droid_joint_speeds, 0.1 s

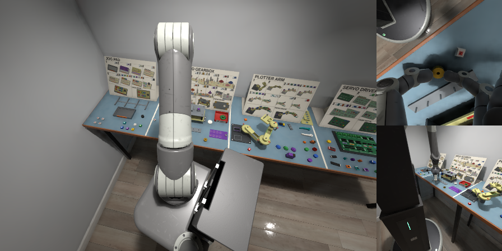R joints 65 40 0 131 15 8 -61, 235 -349 13, 5 -2 -100, 92 -39 5, 19, tips 0 -24 158, 30 125 157, 0 18 160, -30 124 157. Torso joints 866. Base. Head -64 56. Camera -29 92 873, 25 -50 -83, -90 -44 0

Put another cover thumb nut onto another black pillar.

[0.00, 0.00, 0.00, 0.00, 0.00, 0.00, 0.00, 0.90, 0.000, -0.038, 0.002, 0.000, 0.000, 0.000, 0.000, -0.015, -0.001, 0.000, 0.000, 0.000, 0.000, 0.000, 0.000, 0.00, 0.00, 0.00]
